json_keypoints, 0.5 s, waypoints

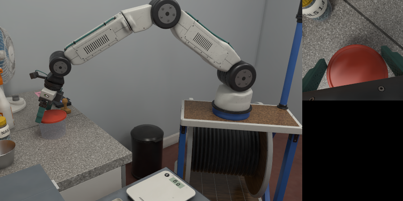R 505 -805 895, 5 -38 -92, -99 -14 0, 104. Camera 1445 -267 1374, -92 -11 -38, -12 99 2
{"arm": {"points": [498.1, -759.1, 1005.4, 566.0, -796.6, 894.9, 443.1, -813.7, 894.8]}}

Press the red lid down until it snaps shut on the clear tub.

{"arm": {"points": [497.9, -757.3, 1013.4, 554.1, -797.4, 903.3, 455.1, -811.2, 903.2]}}
